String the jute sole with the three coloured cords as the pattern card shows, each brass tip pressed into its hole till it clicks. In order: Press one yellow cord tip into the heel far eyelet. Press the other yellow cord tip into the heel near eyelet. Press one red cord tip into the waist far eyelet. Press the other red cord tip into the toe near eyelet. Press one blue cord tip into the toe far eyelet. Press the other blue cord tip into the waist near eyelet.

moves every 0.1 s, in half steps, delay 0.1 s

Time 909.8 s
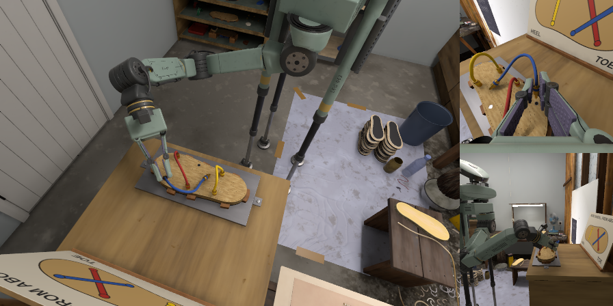C556 R468631321535553423409500458011e480642441

hold
hold
hold
hold
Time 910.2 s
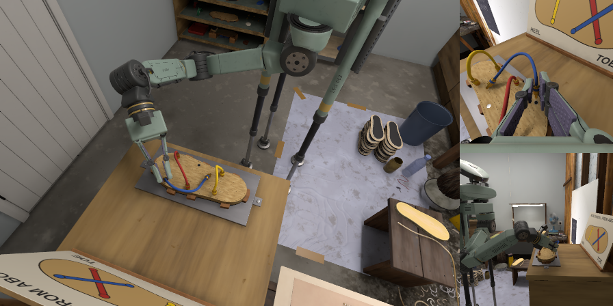C556 R468631321535553423409500459011e480641441

hold
hold
R499502502
R498508506
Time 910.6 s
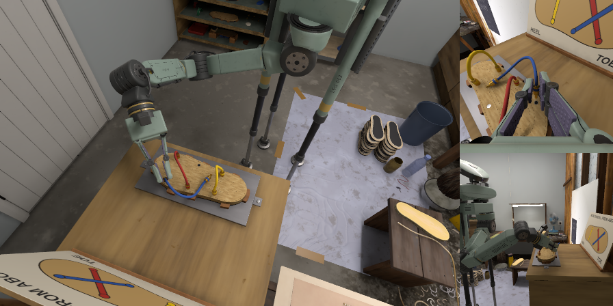C556 R468631321535553423409500459011e480641441

R495512509
R497514507
R499512504
R499510502
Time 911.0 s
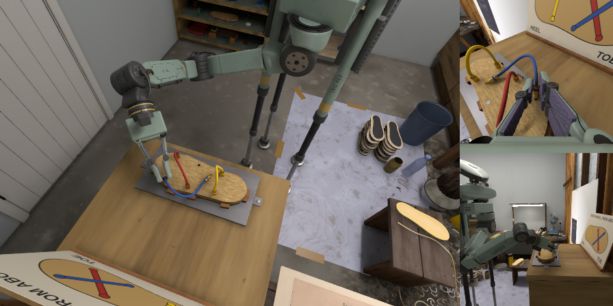C556 R467634323535553422409500459011e481643442

R500510500
hold
R499510502
R499508504507500501500
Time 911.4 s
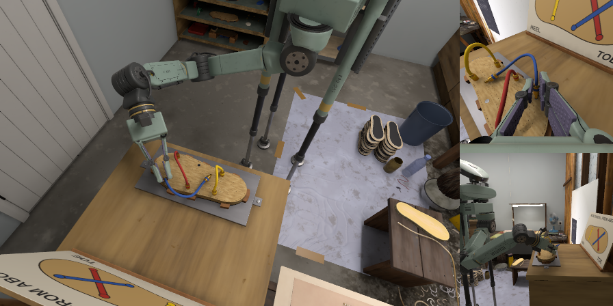C556 R467634323535552422409499459011e481644442

R498506506512500504500
R495504509521500509500
R496502512530500511500
R496504512534500512500
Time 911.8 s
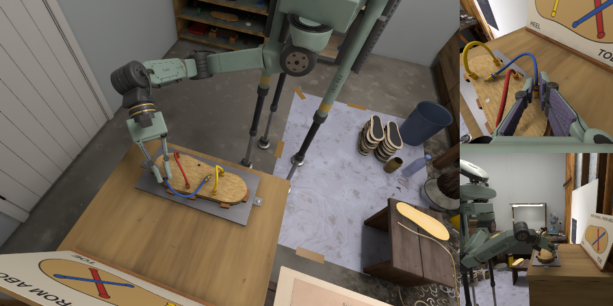C556 R467633323533560427409499458011e478636441

R497506507534500515500
R499506502533500514500
R500506500531500512500
R500510500519500508500
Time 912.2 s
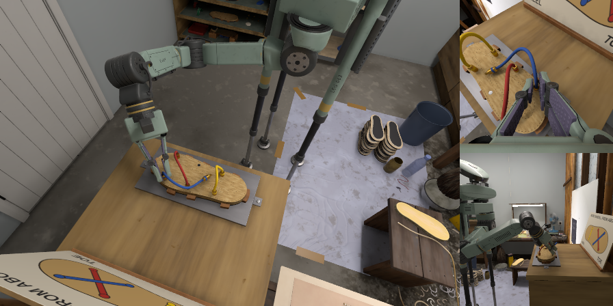C556 R466634324525580445409500458011e474622437

R500512500
R500516500
R501520498
R501522498
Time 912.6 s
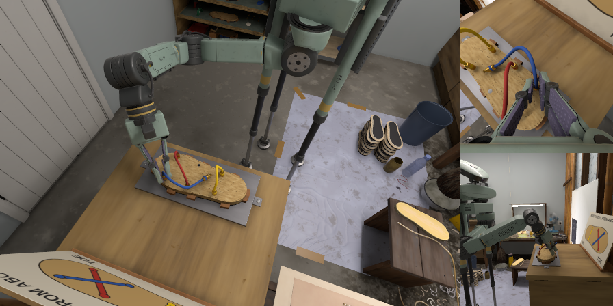C556 R466634324524581447409499459011e474622436

R501524498
R501522498
R500518500503500500500
hold
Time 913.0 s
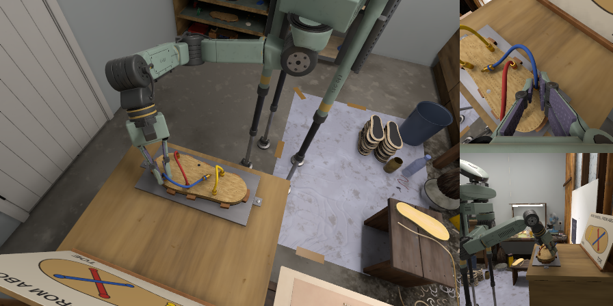C556 R466636324523581447409499459011e474622437

hold
R501510498
R501502498503500500513
R500500500
hold
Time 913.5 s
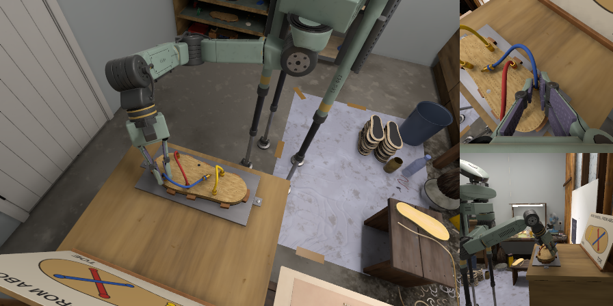C556 R466636324524582447409500459020e474622436

hold
R500496500
R498482506
R496466515503502500500
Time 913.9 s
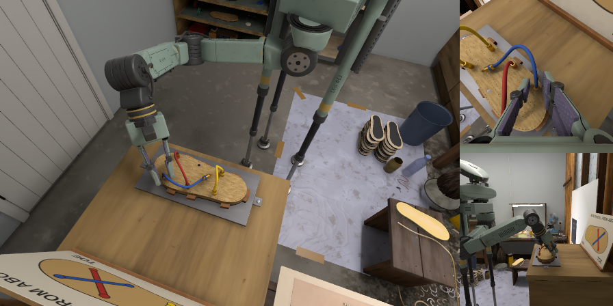C556 R466633325523582448409500459024e474621436

R499450517511508499500
R504440511520516498500
R512442504526530493500
R520446501530542488500
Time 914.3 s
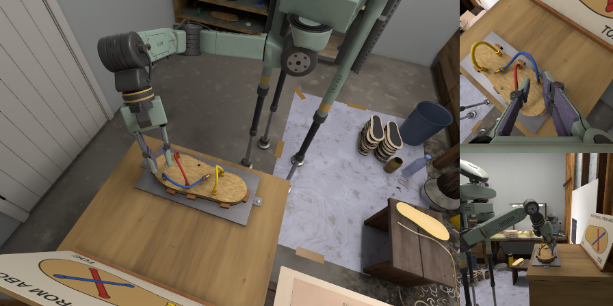C556 R468621327519589458403509476024e473607434

R530456498533550488500
R538466495533556491500
R548482492532558492500
R549492493529558493500
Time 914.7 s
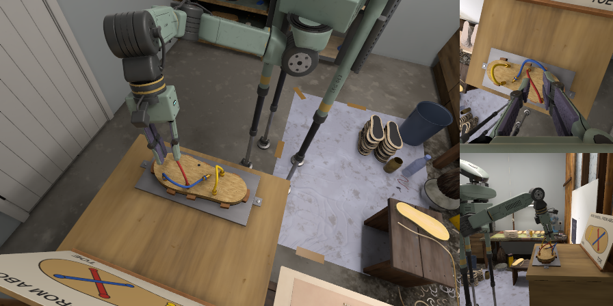C556 R477615326511596474403516520024e474590427

R550500492528560494500e512450463
R552506493527560499500
R546516494524554502500
R541524494522548502500
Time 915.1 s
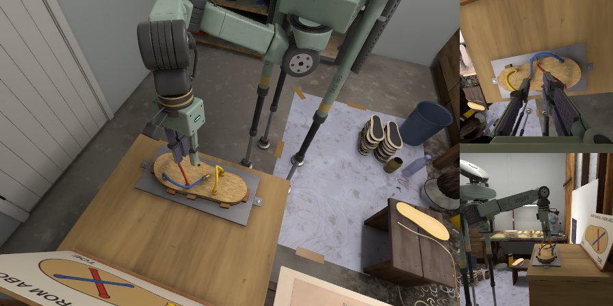C556 R486616325504599488419510557024e477579419

R531534497517538504500
R524540496515530504500
R515538497509518502500
R508532499504506501500
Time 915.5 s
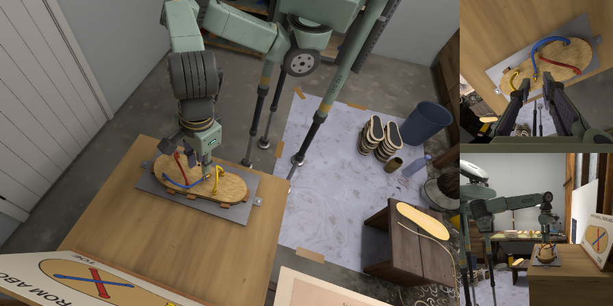C556 R491624324500600499434501575024e478576413

R504518501502500501500
hold
hold
hold
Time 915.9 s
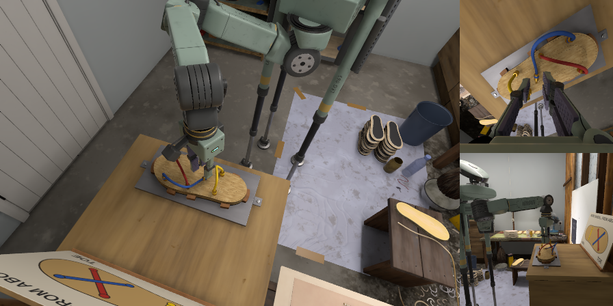C556 R492626324499600499434500575024e478577413

R495514496
R492528494501500498500
R494534492503500497500
R495532493
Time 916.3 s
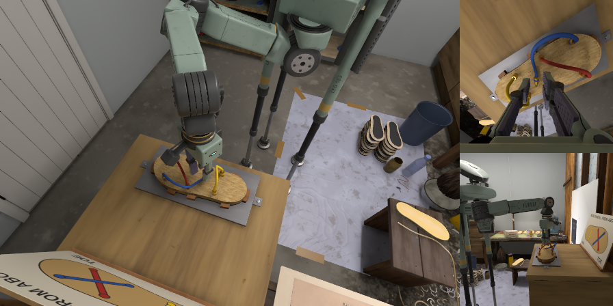C556 R491632323501600501434500575024e477579412

R495528496
R498522499
R500516500
R500512500500500500476
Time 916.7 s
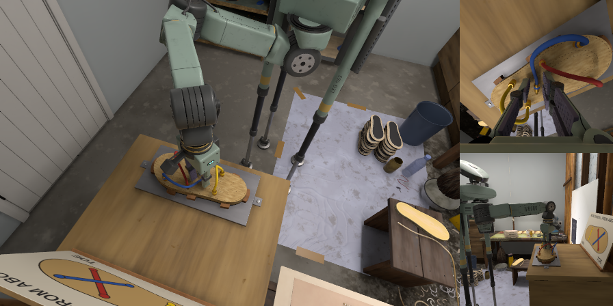C556 R490637322501600501434500575024e477582411

hold
hold
hold
hold
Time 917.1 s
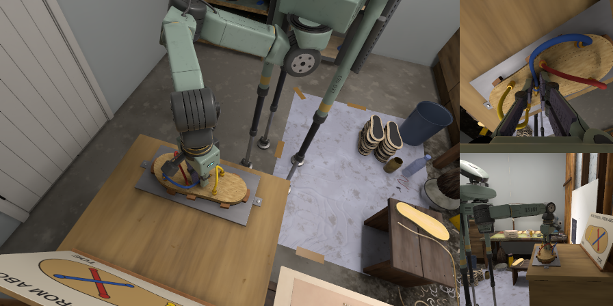C556 R490637322501600501434500575011e477582411

hold
hold
hold
R500498500
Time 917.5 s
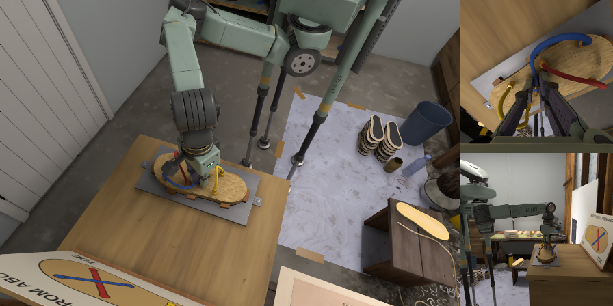C556 R490637322501600501434500575011e477582411

R499488502499504504500
R497478503497506510500
R497476507495510519500
R497480510493514525500e509470515
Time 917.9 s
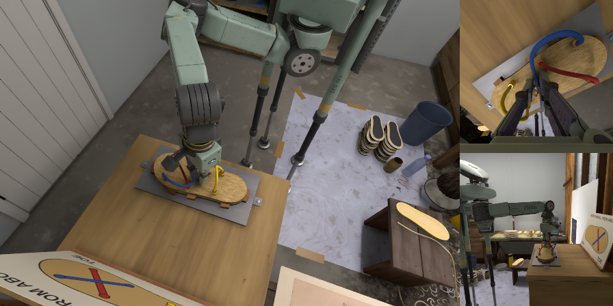C556 R490633323490600498439496579011e478578413

R496482512489518532500e503488515
R493482515487520536500e501494514
R492486516484522539500e499500514
R490486518482522542500e501494511
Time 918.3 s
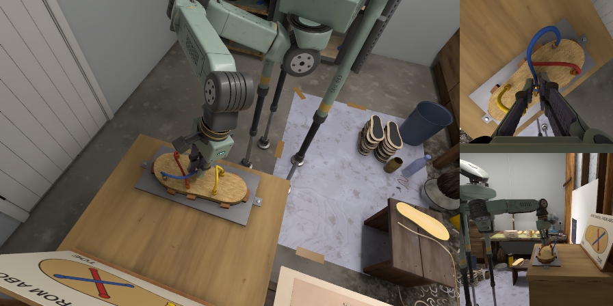C556 R488629327463592491453490588011e478576416

R491490521480522543500e508480512
R491492521477520541500e514472509
R494496521477518538500e502498501
R493498518479516532500e494514495
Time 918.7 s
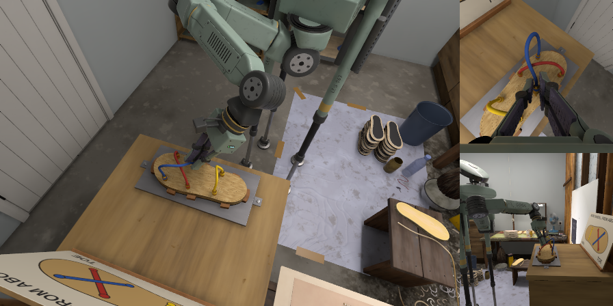C556 R487628331436575483469495595011e479573418

R493502518484512526500e498504496
R495504516487510523500
R496510515490506515500
R498518509495504506500
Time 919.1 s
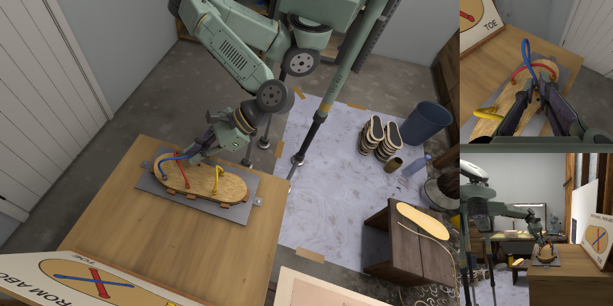C556 R486629334425564481475499597011e479573418

R499514504
R500504500500500500500
R500500500
hold
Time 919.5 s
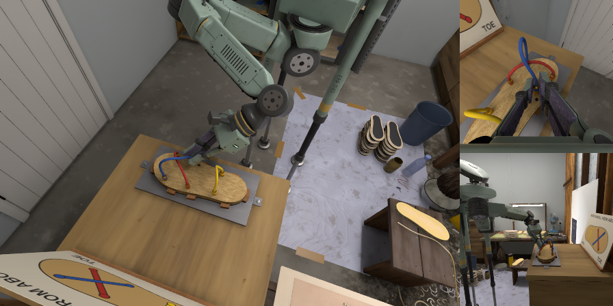C556 R485631335425563481476500597011e479574418

R502502501
R505508504
R506512505
R506514502
R503512500
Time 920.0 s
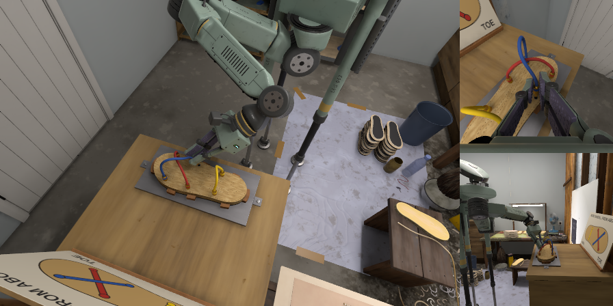C556 R486633335425563481476500597011e479575417

R500510500
R500508500
R502508501500500500500
hold
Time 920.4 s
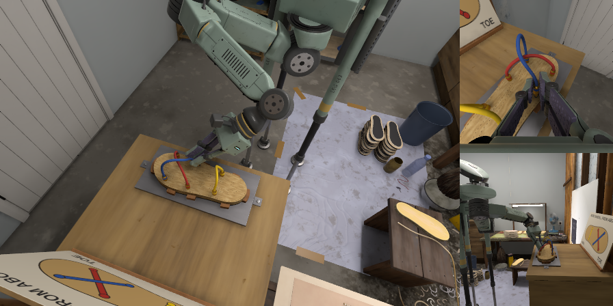C556 R486634335424562481476500597011e479575416

R504508501502500494500
R507506501503500490500
R509504502505500481500
R510502503506500474500
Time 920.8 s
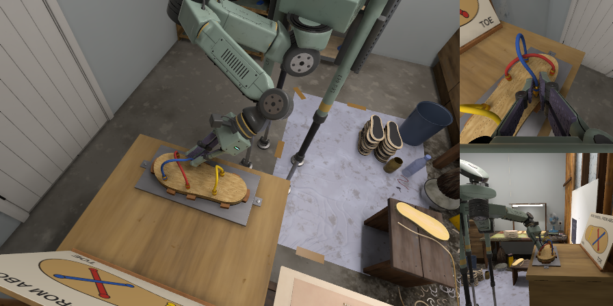C556 R487634335426565482476500597011e478576418

R509502502508498471500
R507504501508498471500
R504506501507500469500
R503506500507500472500
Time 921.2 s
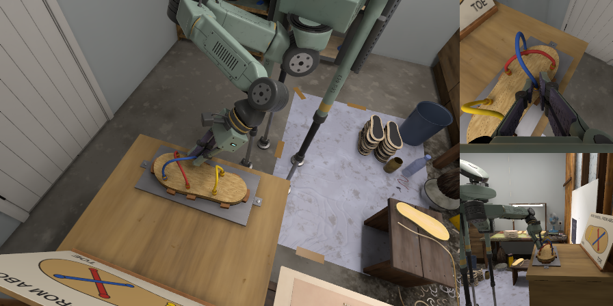C556 R488634336443581486476500597011e477580422

R500510500505500481500
R500514500
R500516500
R500518500
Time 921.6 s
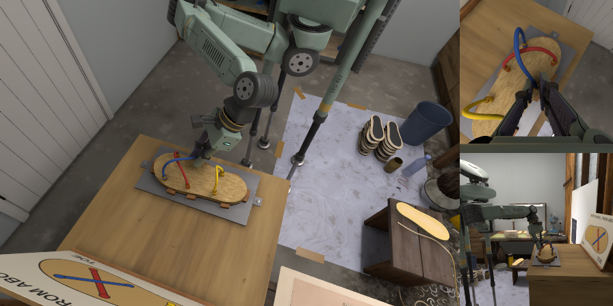C556 R488634335449585488476500597011e476582423

R500520500
R500522500
R500516500
hold
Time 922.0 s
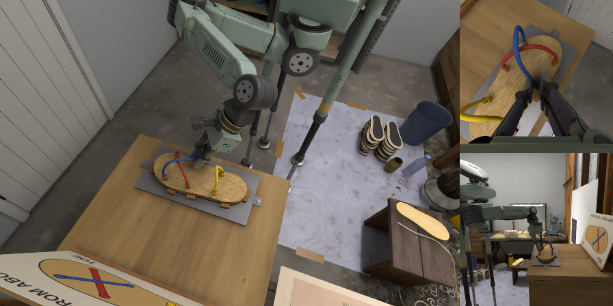C556 R488636335449585487476500597011e476583423

R500518500
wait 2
R500508500
R500502500501500498513
R500500500
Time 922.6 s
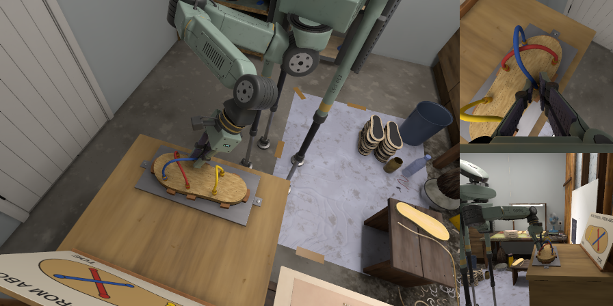C556 R488636335449585488476500597014e476582423

hold
hold
R502496501
R509484502
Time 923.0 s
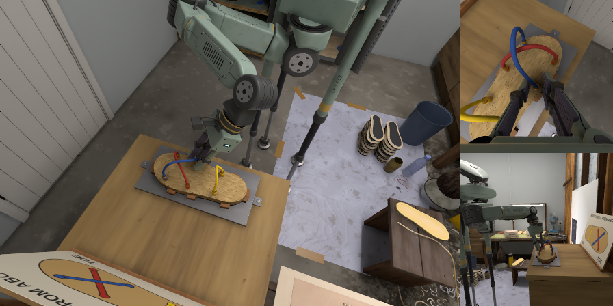C556 R488635336450586488476500597024e476582423

R517468504498498499500
R526452506493496497500
R531442507484496492517
R536434506473492486500
